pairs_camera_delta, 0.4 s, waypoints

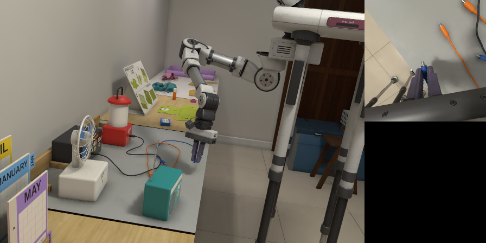R 53 142 1364, -21 97 13, -86 -24 44, 10. Base. Camera 1367, 11 -95 -28

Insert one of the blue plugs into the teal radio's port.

position x=+1 y=+23 z=-71 rotation rx=-3.0 ry=+24.5 rz=+7.2 grip=-10 | base forward=+0 left=+0 turn_left=+0.0
